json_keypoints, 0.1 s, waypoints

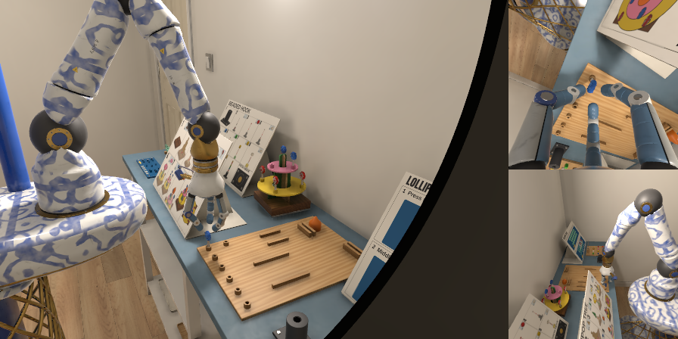R 352 -116 887, -1 0 -100, 100 -1 -1, 28, tips 0 -22 147, 19 11 146, -19 11 146. Base. Camera 90 -862 1345, 44 82 -37, 88 -47 0
{"arm": {"points": [353.1, -116.6, 1007.3, 328.6, -116.1, 887.4, 376.3, -116.4, 887.2], "thumb": [0.0, -21.8, 146.8], "index": [19.0, 10.9, 146.5], "middle": [-19.0, 10.7, 146.4]}, "base": [0.0, 0.0, 0.000]}

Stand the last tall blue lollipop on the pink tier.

{"arm": {"points": [353.1, -116.6, 997.1, 329.9, -116.1, 877.2, 375.1, -116.4, 877.0], "thumb": [0.0, -19.8, 146.8], "index": [17.0, 9.9, 146.5], "middle": [-17.0, 9.8, 146.4]}, "base": [0.3, 0.5, -0.001]}
